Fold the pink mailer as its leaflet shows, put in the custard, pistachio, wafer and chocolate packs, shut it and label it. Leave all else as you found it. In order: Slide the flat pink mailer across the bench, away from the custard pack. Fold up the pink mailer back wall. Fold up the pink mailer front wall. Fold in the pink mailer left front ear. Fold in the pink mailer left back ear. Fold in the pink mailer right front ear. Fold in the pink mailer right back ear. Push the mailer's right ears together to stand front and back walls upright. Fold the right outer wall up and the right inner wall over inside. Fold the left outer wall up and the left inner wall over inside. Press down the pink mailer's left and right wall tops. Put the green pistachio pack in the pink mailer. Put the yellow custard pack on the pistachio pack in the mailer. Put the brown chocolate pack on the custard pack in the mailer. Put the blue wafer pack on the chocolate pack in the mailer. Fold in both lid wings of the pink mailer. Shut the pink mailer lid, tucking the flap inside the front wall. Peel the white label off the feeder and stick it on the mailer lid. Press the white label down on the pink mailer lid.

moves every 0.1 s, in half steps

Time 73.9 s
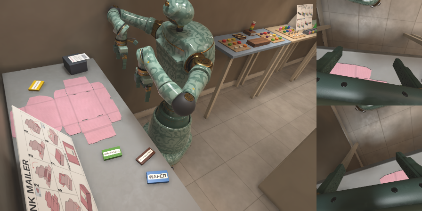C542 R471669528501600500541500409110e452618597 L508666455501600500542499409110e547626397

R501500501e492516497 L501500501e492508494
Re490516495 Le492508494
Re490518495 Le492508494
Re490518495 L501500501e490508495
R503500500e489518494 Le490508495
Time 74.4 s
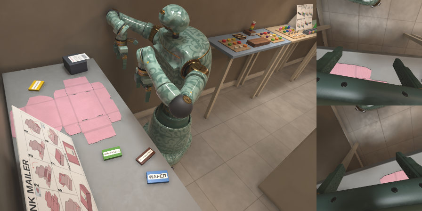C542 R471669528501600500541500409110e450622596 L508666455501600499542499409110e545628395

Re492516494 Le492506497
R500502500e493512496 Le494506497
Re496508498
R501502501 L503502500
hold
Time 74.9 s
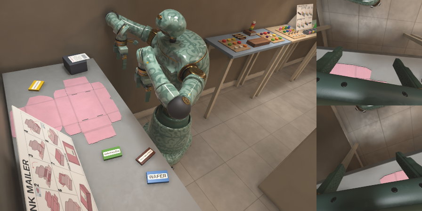C542 R471669528501600500541500409110e448625595 L508666455501600499542499409110e543629395

L500500500
hold
R500500500
hold
B500500501
B497495510
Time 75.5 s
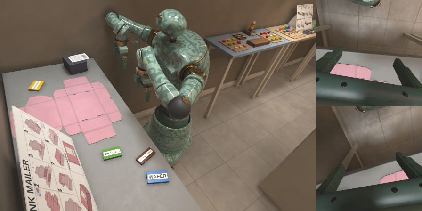C542 R471669528501600501541500409110e448625595 L508666455501600499542499409110e543629395

B492487526
B489481539
B488481540
B491487527
hold
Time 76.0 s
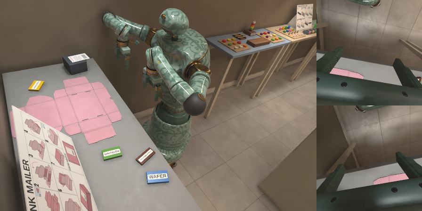C542 R474669526501600501552500414110e443625590 L519666457501600499552499415110e561629402

hold
hold
hold
hold
hold
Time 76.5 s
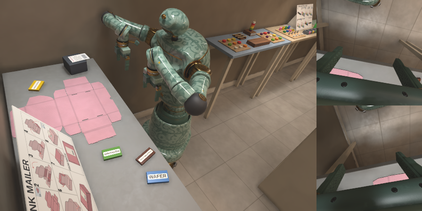C542 R474669526501600501552500414110e443625590 L519666457501600499552499415110e561629402

R501500499499502499500
R504500496499504496500
R507500490496506493500e501498499
R510498485493510490500e501498501
R515498481493514487500e500498503
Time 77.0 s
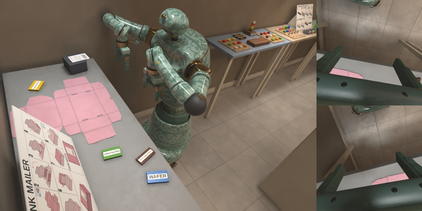C542 R475669523506600498547495412110e443625590 L519667457501600500552499415110e561629402

R519496477491516481500e501496504
R522494471488520478500e500502506
R522490465487526474500e501500507
R526486460487530468500e501500504
R527478453487536463500e500502508
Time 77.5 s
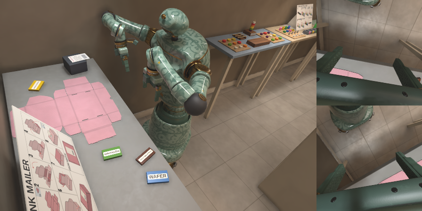C542 R481667515526595484524478405110e443625591 L519666457501600499552499415110e561629402

R527470447486542458500e501500507
R525462439485546451500e501502507
R519452433485552446500e501502510
R508438427487558439500e501502510
R493428422487562433500e501504507
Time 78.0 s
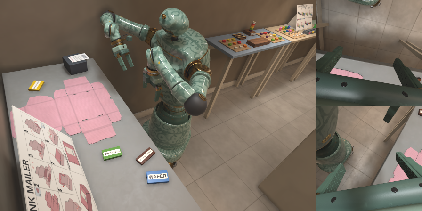C542 R486656497552573455467469411110e443625592 L519667457501600499552499415110e561629402

R475418417489566426500e501502510
R455410419490568422500e501502510
R429406421489572415500e501504510
R399404427488576408500e501506513
R369406442487578403500e502502514
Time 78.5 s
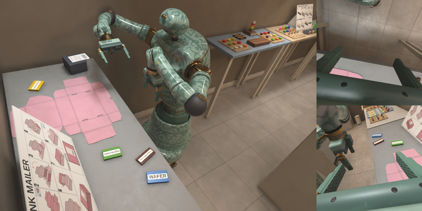C542 R470633475547527416412512455110e443625594 L519667457501600500552499415110e561629402

R341414462485578399500e502502514
R317426485481578397500
R299438510476580392500
R509498516498496504500 B500500500
L499494514
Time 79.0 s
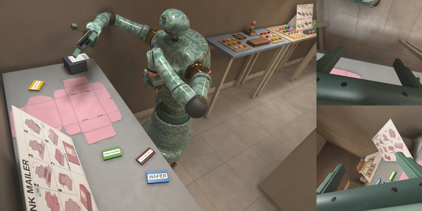C542 R441619467510500401425565492110e443625595 L519667455501600500552500415110e561629402

hold
hold
R492498512
R497498508 B500500500
R500500503
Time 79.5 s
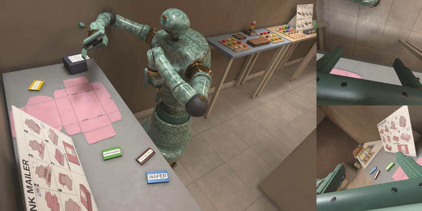C542 R447620467517502401420558488110e443625594 L519667456501600500552500415110e561629402

R503498497
R503498494
R503500494
R497500503 B500500500
L494498500
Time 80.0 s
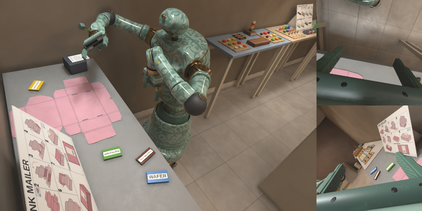C542 R447620466517502401420558488110e443624593 L519667457501600500552499415110e561629402

L477494499503500503500
L453490497507500504500e490494504
L431490490508500506500e483488508
L412490481507498507500e474488510
L394490471505498512500e468488513
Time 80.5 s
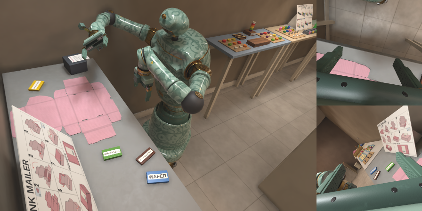C542 R447620467516502401420558488110e443624593 L504665454497600505553506415110e556627404

L383490456504498516500e467490514
L376492440499498520500e468486516
L374494423494498522500e467488517
L380494409488498522500e464486520
L393492400481498521500e470482520
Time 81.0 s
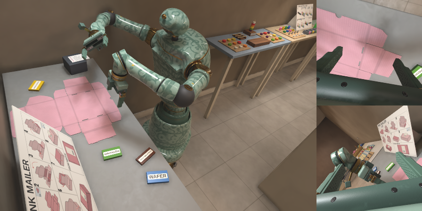C542 R447620467516502401420558488110e443624593 L471663436482598504552513416110e547623409

L408490395477498519500e474486519
L424486398477498516500e478488518
L442484409477498513500e480488516
L459484426478498512500e485494511
L472488447483500508500e491494508
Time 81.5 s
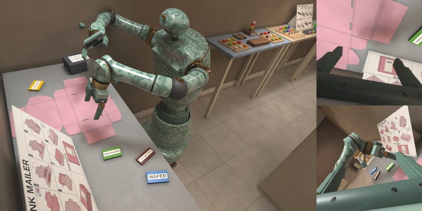C542 R447620467516502401420558488110e443624593 L452660411470594485552503415110e540620414

L486492470490500504500
L496496490
hold
L499496501499500501500
hold
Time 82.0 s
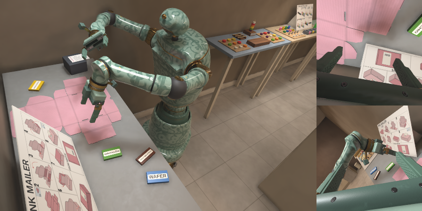C542 R447620467516502401420558488110e443624593 L451660407468593481552500415110e539620414

B500502500
B500510500
B500523500
B499537500
B499547500
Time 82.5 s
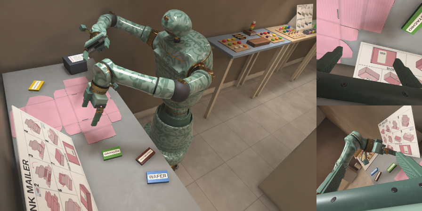C542 R451620460516502401420558488110e448625586 L455659400468593480552500415110e544620407

B499552500
L501500501 B499550500
B500543500
B500531500
B500517500
